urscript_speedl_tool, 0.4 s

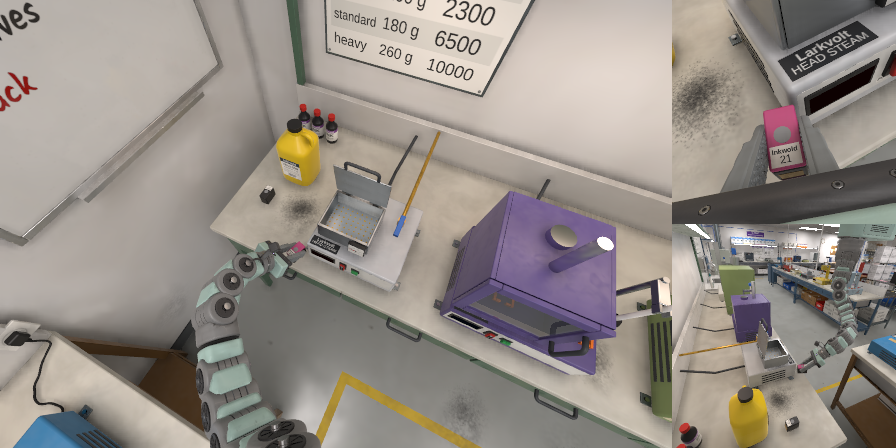R -132 859 360, 50 69 53, 72 0 -69, 31. Camera 945, 0 88 47, 100 0 0

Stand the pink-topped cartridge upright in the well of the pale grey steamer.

speedl(in_tool([0.165, 0.029, -0.129, 0.00, 0.00, 0.00]), a=5)
rq_move(255)
